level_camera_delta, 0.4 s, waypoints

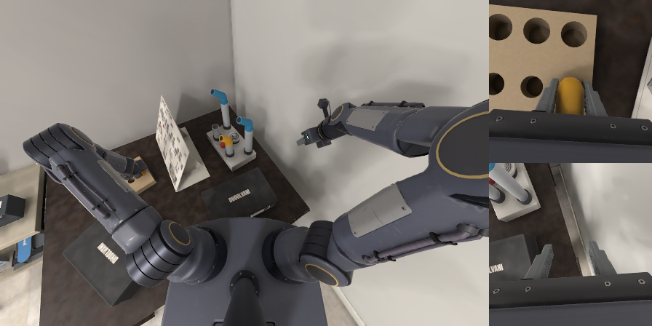R 248 511 410, -13 91 40, 95 0 30, 53. L -576 793 421, -31 88 35, 76 0 65, 35. Base. Head 0 59. Camera 848, 0 86 52, 100 0 0

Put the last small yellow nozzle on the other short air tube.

R500500500 L522376514500509500490 B500500500
